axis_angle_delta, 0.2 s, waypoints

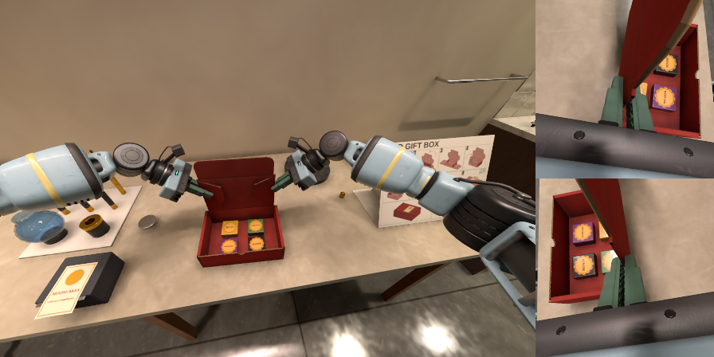R 572 -25 175, -5 74 -67, 99 12 6, 3. L 549 181 171, 11 -74 -67, -99 -10 -6, 6. Base. Head 0 42. Camera 173 0 570, 74 0 -67, 0 -100 0

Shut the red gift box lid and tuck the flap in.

right position: -1.5 0.0 -0.5; rotation: 0.18 -0.98 0.00 8.2; gripper: 0.0
left position: -1.5 0.0 -0.5; rotation: 0.06 -0.99 0.14 8.6; gripper: 0.0
base: 0.0 0.0 0.0
head: -0.2 0.0
